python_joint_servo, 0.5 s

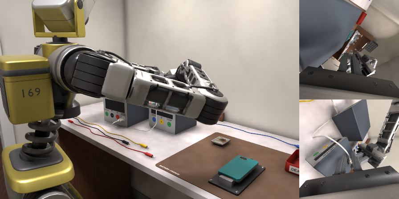R joints 69 25 -68 90 -86 55 58, 492 66 170, 9 78 -61, 2 62 79, 18. L joints 82 33 -100 57 -11 75 10, 527 81 162, -20 -94 -27, 32 -33 89, 11. Torso joints 384. Base. Camera -177 -770 435, 55 79 -26, 82 -57 0
right.servo_j([1.206, 0.434, -1.188, 1.566, -1.499, 0.959, 1.005])
right.gripper.move(0.018)
left.servo_j([1.425, 0.583, -1.737, 0.989, -0.188, 1.307, 0.175])
left.gripper.move(0.011)
torso.move(0.384)
base.move(0.000, 0.000, 0.000)

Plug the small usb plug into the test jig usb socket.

right.servo_j([1.214, 0.484, -1.168, 1.611, -1.475, 0.982, 1.009])
left.servo_j([1.427, 0.587, -1.737, 0.991, -0.188, 1.311, 0.177])
left.gripper.move(0.000)
